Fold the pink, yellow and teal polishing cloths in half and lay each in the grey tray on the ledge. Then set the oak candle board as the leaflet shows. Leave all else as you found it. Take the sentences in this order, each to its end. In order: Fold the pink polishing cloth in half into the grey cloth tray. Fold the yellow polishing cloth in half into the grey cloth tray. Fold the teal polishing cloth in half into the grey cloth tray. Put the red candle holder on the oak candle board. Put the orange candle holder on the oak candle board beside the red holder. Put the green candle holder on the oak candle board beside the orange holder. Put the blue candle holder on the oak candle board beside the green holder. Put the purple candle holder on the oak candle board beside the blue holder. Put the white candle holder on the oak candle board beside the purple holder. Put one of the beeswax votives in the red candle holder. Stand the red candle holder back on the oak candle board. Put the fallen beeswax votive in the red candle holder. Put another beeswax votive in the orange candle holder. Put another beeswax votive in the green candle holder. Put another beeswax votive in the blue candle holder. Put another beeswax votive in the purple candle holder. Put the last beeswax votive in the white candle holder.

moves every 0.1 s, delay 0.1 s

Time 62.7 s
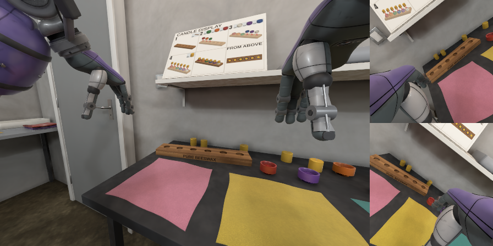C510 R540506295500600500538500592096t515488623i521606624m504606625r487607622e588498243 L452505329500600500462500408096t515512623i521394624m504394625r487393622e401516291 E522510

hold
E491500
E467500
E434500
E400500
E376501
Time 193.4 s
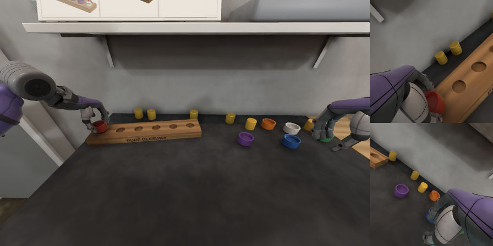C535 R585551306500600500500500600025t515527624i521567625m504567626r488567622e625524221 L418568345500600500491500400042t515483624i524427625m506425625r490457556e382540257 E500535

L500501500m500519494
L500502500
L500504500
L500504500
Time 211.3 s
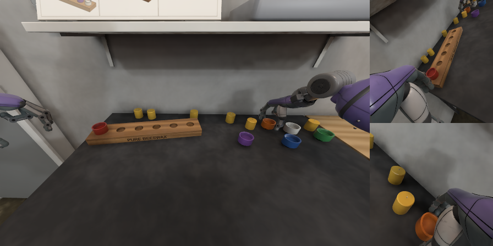C535 R589574360500600500483500598068t515505624i524588625m506589625r490540566e611534264 L393552314500600499442500418067t515494625i524413625m506412625r490460566e373529227 E500535

R500501500
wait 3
Rt500503500i500496500m500497500
Rt500505500i500494500m500495500
Ri500494500m500495500
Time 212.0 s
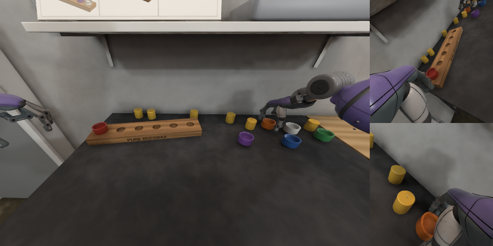C535 R590575360500600500483500599066t515506624i524586625m506588625r490540566e611535264 L393552314500600499442500418067t515494625i524413625m506412625r490460566e373529227 E500535

Rt500505500i500494500m500495500
Rt500504500i500495500m500495500
Rt500504500i500495500m500495500
Rt500504500i500495500m500495500
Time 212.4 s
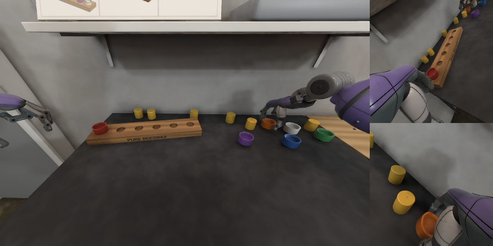C535 R590575360500600500483500599052t515513624i524578625m506580625r490540566e611535264 L393552314500600499442500418067t515494625i524413625m506412625r490460566e373529227 E500535

Rt500504500i500495500m500495500
Rt500504500i500495500m500495500
Rt500499500i500501500m500495500
Rm500495500
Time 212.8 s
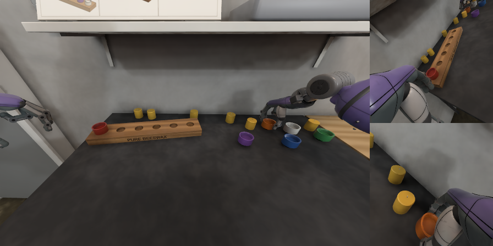C535 R590575360500600500483500599046t515515625i524575625m506575625r490540566e611535264 L393552314500600499442500418067t515494625i524413625m506412625r490460566e373529227 E500535

Rt500502500i500499500m500499500
Rt501511499i500494500m500497499r500500499
Rt501520497i499490499m500494498r500500497
Rt501524495i499489498m500491497
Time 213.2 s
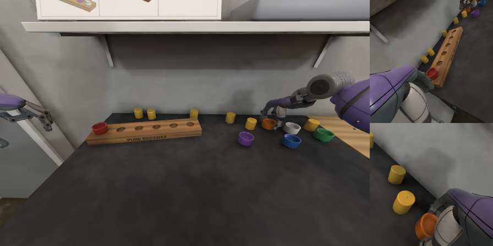C535 R590575360500600500483500599044t515515624i524575626m506574625r490540566e611535264 L393552314500600499442500418067t515494625i524413625m506412625r490460566e373529227 E500535

Rt501522496r500500497
Rt502523495i499487497m500488496r500500497
Rm500488497
Rr500500497
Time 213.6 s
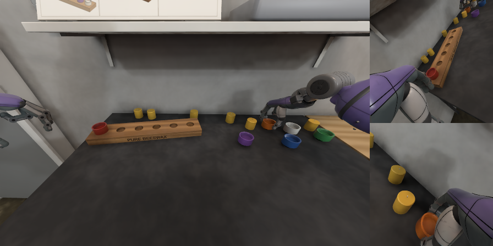C535 R590575360500600500483500599042t515516624i524574625m506573625r490540561e611535264 L393552314500600499442500418067t515494625i524413625m506412625r490460566e373529227 E500535

R500498500
R500491500m499489497r500501497
R499481500
R496469500
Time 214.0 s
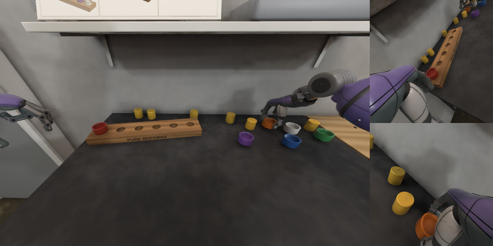C535 R590572360500600500483500599042t515516624i525574625m506573625r490541558e611534264 L393552314500600499442500418067t515494625i524413625m506412625r490460566e373529227 E500535

R490463499i498488498r500501498
R477473497500498500500
R463489495500496500500
R457498494499496500500
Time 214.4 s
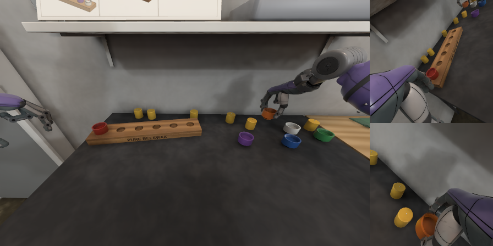C535 R582560359500600500481500598042t515516624i524574626m506573625r490542556e610530266 L393552314500600499442500418067t515494625i524413625m506412625r490460566e373529227 E500535

R456500494500496500500
R456500494500496500500
R455501493500496501500
R456501494500496501500e491496510
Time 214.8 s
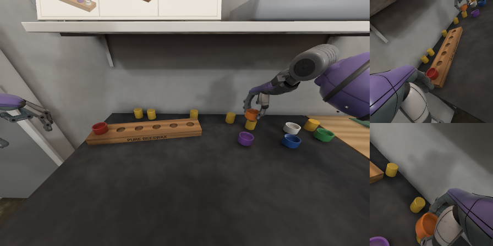C535 R564560356500600500475500597042t515516624i524574626m506573625r490542556e607530270 L393552314500600499442499418067t515494625i524413625m506412625r490460566e373529227 E500535

R456501494500496500500e488496513
R456499494500496500500e485497516
R455500494499496500500
R455500494500496500500
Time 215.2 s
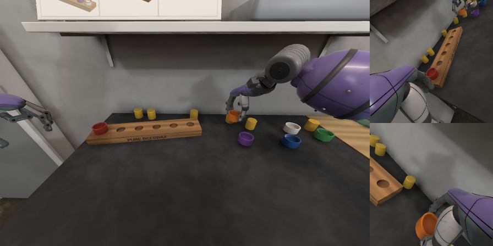C535 R545560354500600500470500595042t515516624i524574626m506573625r490542556e602529275 L393551313500600499442499418067t515494625i524413625m506412625r490460566e373529227 E500535

R456500494500496500500
R455500493500496501500
R455500494500496501500
R456501494500496500500
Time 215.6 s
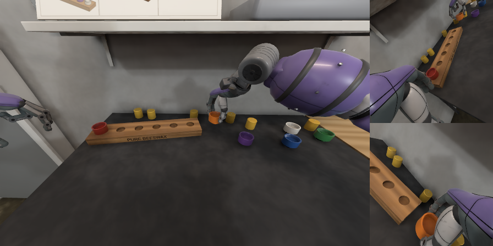C535 R526561351500600500464500593042t515516624i524574626m506573625r490542556e594529282 L393551313500600499442499418067t515494625i524413625m506412625r490460566e373529227 E500535

R455501494500496500500
R456500495500496500500
R456500496500495500500
R456500497500495500500
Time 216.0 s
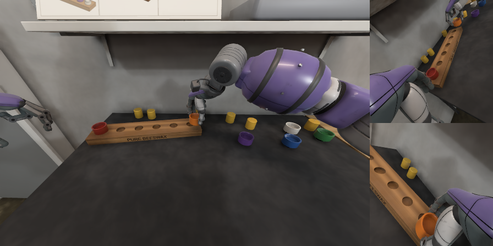C535 R507561349500600499459501591042t515516624i524574626m506573625r490542556e583528289 L393551313500600499442499418067t515494625i524413625m506412625r490460566e373529227 E500535

R455500499500495501500
R456500500501494501500
R456501500501494500500
R455501500500495500500
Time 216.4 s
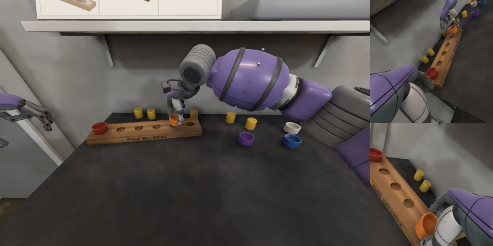C535 R488561348500600500451500587042t515516624i524574626m506573625r490542556e569528295 L393551313500600499442499418067t515494625i524413625m506412625r490460566e373529227 E500535

R455500500500495500500
R455500500500494500500
R456500500501494500500
R456501500501494501500
